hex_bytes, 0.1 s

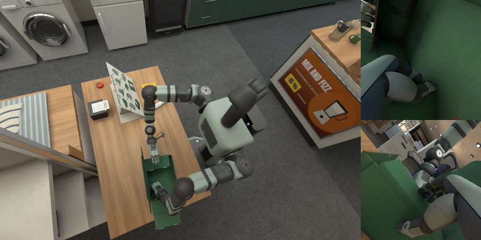R -55 1115 214, 5 83 -55, 25 -54 -80, 62, tips 13 2 105, 17 77 105, 3 77 105, -11 76 102. L -53 1179 38, -30 93 -18, 40 -5 -92, 0, tips 22 -33 104, 18 -41 105, 4 -35 101, -10 -38 100. Base. Camera 1197, 8 91 41, 100 -9 0

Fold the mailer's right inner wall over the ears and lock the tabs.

8008008008008008003F3800800800800800800800800800800800800800800800800800800FFF800800800800800800800800800800800800800800800
